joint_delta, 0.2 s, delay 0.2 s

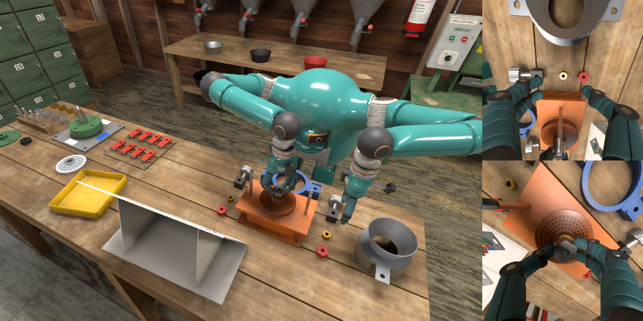R joints 136 43 -86 89 112 -88 -62, 497 -4 143, -1 -1 -100, -71 70 0, 28, tips 0 -21 145, 12 24 146, -12 25 146. L joints 132 74 -85 104 -69 92 58, 495 199 156, 0 0 -100, 100 0 0, 59, tips 0 39 145, 12 -38 147, -12 -37 147. Torso joints 372. Base. Camera 1025 134 726, -68 -34 -66, -44 90 -1

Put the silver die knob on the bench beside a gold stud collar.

R493497518498490487345484t500528486i500479492m500477492 L501501500501500500500501t500500500i500500500m500500500 B500500500
